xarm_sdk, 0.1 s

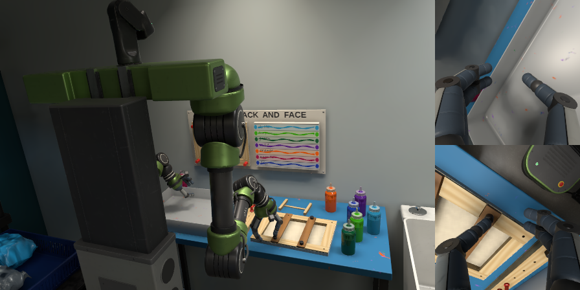R 389 -243 52, 1 -1 -100, -61 79 -1, 49, tips 0 -34 145, 12 33 146, -12 32 147. L 641 222 87, 72 -26 -64, -68 -44 -59, 46, tips 0 32 145, 12 -31 147, -12 -31 147. Base. Camera -713 -571 805, 87 40 -30, 39 -92 -10
right.set_servo_cartesian([388.6, -242.9, 51.9, -179.5, 0.2, -142.3])
right.set_gripper_position(333)
right.move_thumb(0.0, -33.8, 145.0)
right.move_index(11.5, 32.9, 146.4)
right.move_middle(-11.5, 32.4, 146.7)
left.set_servo_cartesian([640.6, 222.1, 87.0, -137.7, -29.6, -81.6])
left.set_gripper_position(310)
left.move_thumb(0.0, 31.7, 145.5)
left.move_index(11.5, -31.4, 146.6)
left.move_middle(-11.5, -31.4, 146.6)
base.move(0.0, 0.0, 0.0)

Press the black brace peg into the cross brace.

right.set_servo_cartesian([385.6, -241.5, 31.7, -180.0, 0.2, -142.4])
right.set_gripper_position(335)
right.move_thumb(0.0, -33.7, 145.4)
right.move_index(11.5, 33.0, 146.4)
right.move_middle(-11.5, 32.0, 146.6)
left.set_servo_cartesian([640.6, 222.1, 86.8, -137.7, -29.6, -81.6])
left.set_gripper_position(311)
left.move_thumb(0.0, 31.7, 145.3)
left.move_index(11.5, -31.3, 146.1)
left.move_middle(-11.5, -31.3, 146.1)
